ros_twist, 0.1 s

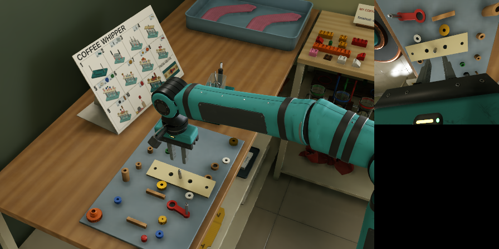R 559 -307 105, -7 -4 -100, 94 -34 -5, 28. Camera 458 527 980, 7 -74 -67, -100 -10 1

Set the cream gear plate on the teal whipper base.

twist: {linear: {x: -0.001, y: -0.002, z: -0.006}, angular: {x: 0.00, y: 0.00, z: 0.00}}
gripper: {position: 0.028}
